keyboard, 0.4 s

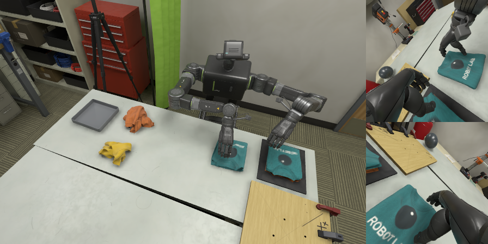R 266 949 694, 2 100 2, -12 2 -99, 90, tips 15 -5 124, 21 99 125, 4 99 126, -12 100 121, -28 99 105. L 483 845 671, 0 100 0, 76 0 65, 40, tips 15 -19 124, 21 -74 126, 4 -74 125, -13 -75 122, -28 -77 109. Base. Camera 1026, 2 73 68, 100 -2 0

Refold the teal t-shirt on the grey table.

R> a28 r17 s16 i4 q8 l2 x1 L> x1
